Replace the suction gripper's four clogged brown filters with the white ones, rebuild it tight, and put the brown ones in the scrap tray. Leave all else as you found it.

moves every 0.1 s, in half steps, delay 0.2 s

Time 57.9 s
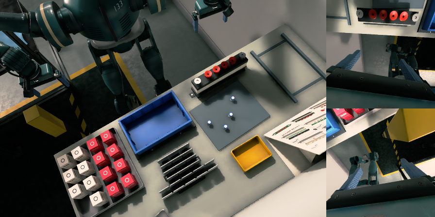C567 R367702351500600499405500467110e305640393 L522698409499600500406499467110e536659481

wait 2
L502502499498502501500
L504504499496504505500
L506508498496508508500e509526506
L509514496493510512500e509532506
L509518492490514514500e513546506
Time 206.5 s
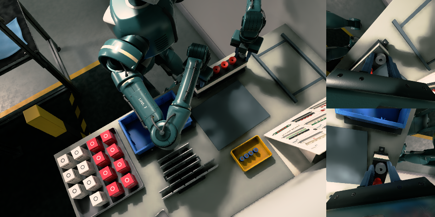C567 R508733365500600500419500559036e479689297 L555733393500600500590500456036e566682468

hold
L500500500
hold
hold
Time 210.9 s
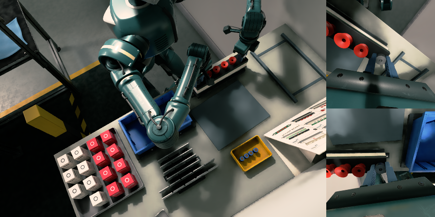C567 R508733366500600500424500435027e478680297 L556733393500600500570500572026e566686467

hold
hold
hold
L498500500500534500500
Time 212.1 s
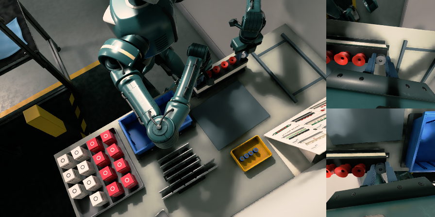C567 R509733366500600500424500435027e478680297 L556733393500600500596500529027e566687468

L498500500
hold
hold
R500500498500502500519 L498500500500502500519
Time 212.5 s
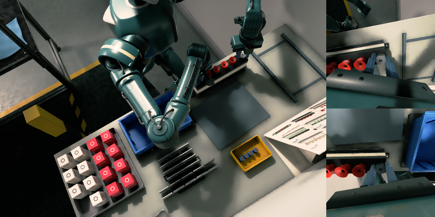C567 R509733366500600500424500435027e478680297 L556733393500600500599500510027e566687467

hold
hold
hold
hold
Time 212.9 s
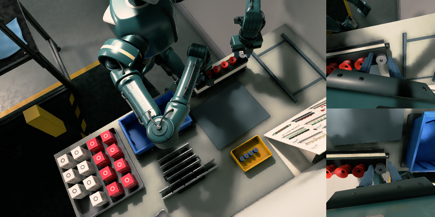C567 R509733365500600500424500436044e478680297 L555733393500600500600500509046e566687467

hold
R498476502 L502476502
R495432503e500488500 L501432506e500460502
R488402508e494444507 L501402516e498446512
R475400513e492426511 L500398529
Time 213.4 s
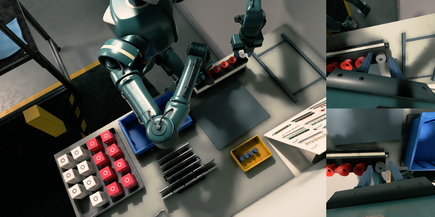C567 R508727366500600500423500436046e478678297 L556727394501600500600499509046e566683468

R472414517e493438513 L501416533500500502500
R474438515 L502440529
R484464509 L503464517
R493484505 L501484506
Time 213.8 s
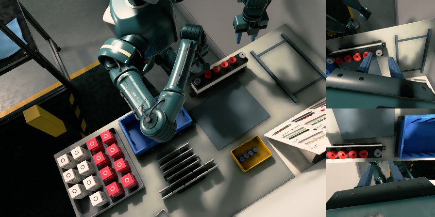C567 R503709369501600500424500435046e476665299 L556709400500600499600500509046e565675472

hold
hold
hold
hold
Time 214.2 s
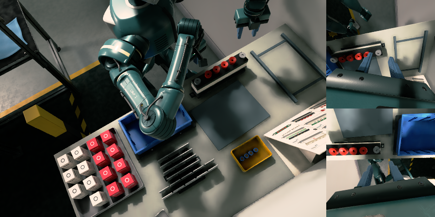C567 R502707369500600500424500435046e476664300 L556707401500600500600500509046e565674473

hold
hold
hold
hold
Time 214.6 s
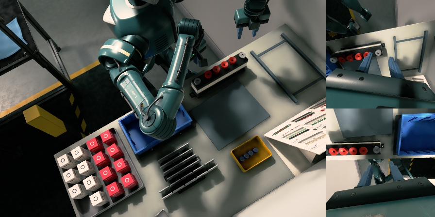C567 R502707369500600500424500435046e476664300 L556707401500600500600500509046e565674473

hold
hold
hold
hold
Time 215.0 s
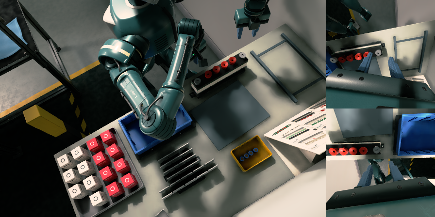C567 R502707369500600500424500435046e477664300 L556707401500600500600500509046e565674473

done
